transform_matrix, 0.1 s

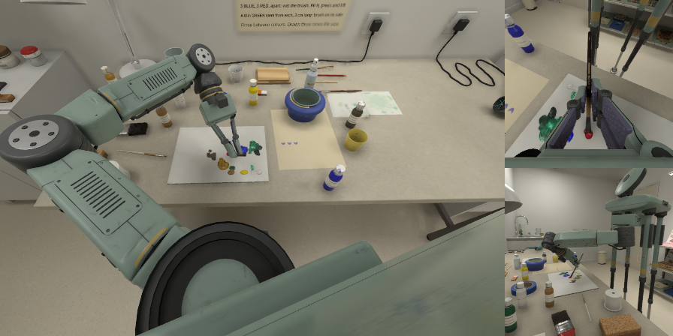R 566 -98 85, -75 -12 -65, -16 99 0, 8. Base. Head -20 57. Camera 222 -24 534, 51 -19 -84, -34 -94 0
matrix: -0.646 -0.162 -0.746 0.566 -0.107 0.987 -0.122 -0.098 0.756 0.002 -0.655 0.085; gripper: 0.008
base: 0.000 0.000 0.000
head: -0.351 0.998

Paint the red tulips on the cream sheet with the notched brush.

matrix: -0.646 -0.162 -0.746 0.562 -0.108 0.987 -0.122 -0.093 0.756 0.002 -0.655 0.085; gripper: 0.000
